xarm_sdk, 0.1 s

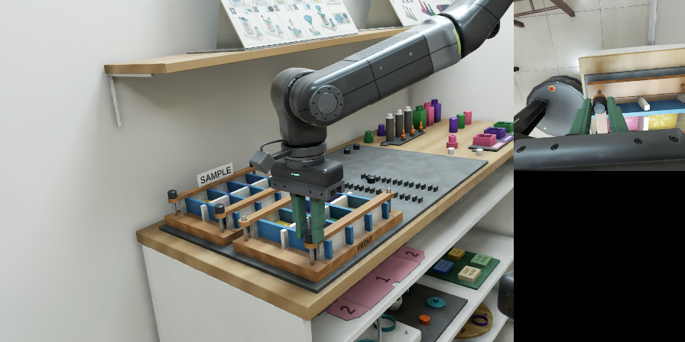R 206 521 90, 0 0 -100, 93 38 0, 22. Base. Camera -386 845 414, 88 -36 -30, -40 -91 -9
arm.set_servo_cartesian([206.2, 520.6, 90.1, -179.9, 0.2, 112.3])
arm.set_gripper_position(171)
base.move(0.0, 0.0, 0.0)

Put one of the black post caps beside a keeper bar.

arm.set_servo_cartesian([206.7, 521.0, 88.7, -179.9, 0.2, 112.3])
arm.set_gripper_position(229)
base.move(0.0, 0.1, 0.0)
